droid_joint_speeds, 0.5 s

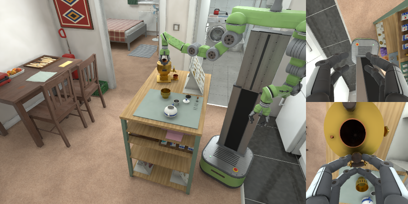R joints 92 38 38 30 131 134 -84, 70 -786 1081, 0 0 -100, -54 84 0, 20, tips 18 -18 146, 18 18 147, -18 6 143, -18 -6 143. L joints -20 -32 3 138 126 140 -124, 238 132 936, 0 0 -100, 0 -100 0, 40, tips 18 28 146, 18 -28 146, -18 -28 146, -18 28 146. Torso joints 841. Base. Camera 1414 153 1794, -63 -51 -58, -62 78 -2

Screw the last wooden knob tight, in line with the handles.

[-0.01, 0.22, -0.36, 0.14, -0.01, 0.02, 1.34, 0.96, 0.000, -0.018, 0.007, 0.000, 0.027, 0.010, 0.000, 0.008, 0.004, 0.000, -0.008, 0.004, 0.00, 0.00, 0.00, 0.00, 0.00, 0.00, 0.00, 0.68, 0.000, 0.000, 0.000, 0.000, 0.000, 0.000, 0.000, 0.000, 0.000, 0.000, 0.000, 0.000, 0.000, 0.000, 0.000, 0.000]
